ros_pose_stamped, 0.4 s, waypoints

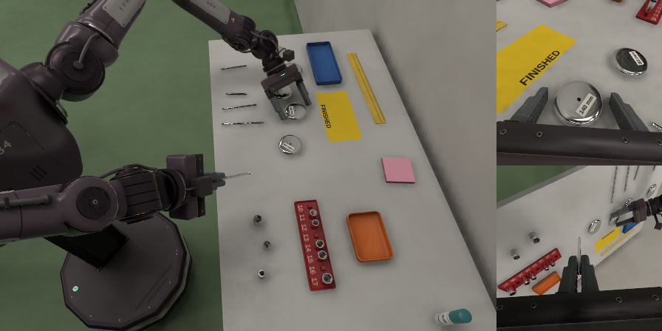R 403 249 1050, 12 70 -71, -49 66 57, 5. L 374 644 867, 76 -28 -59, -34 -94 0, 88. Camera 632 39 1623, -30 41 -86, 82 58 -1
right_pose: {position: {x: 0.4033, y: 0.2491, z: 1.0497}, orientation: {x: -0.216, y: 0.898, z: 0.352, w: 0.151}}
right_gripper: {position: 0.0051}
left_pose: {position: {x: 0.3738, y: 0.6442, z: 0.8668}, orientation: {x: 0.878, y: -0.156, z: 0.446, w: 0.078}}
left_gripper: {position: 0.0876}

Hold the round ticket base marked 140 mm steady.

right_pose: {position: {x: 0.4033, y: 0.2490, z: 1.0498}, orientation: {x: -0.216, y: 0.898, z: 0.352, w: 0.152}}
right_gripper: {position: 0.0000}
left_pose: {position: {x: 0.3749, y: 0.6443, z: 0.8658}, orientation: {x: 0.878, y: -0.156, z: 0.446, w: 0.078}}
left_gripper: {position: 0.0476}
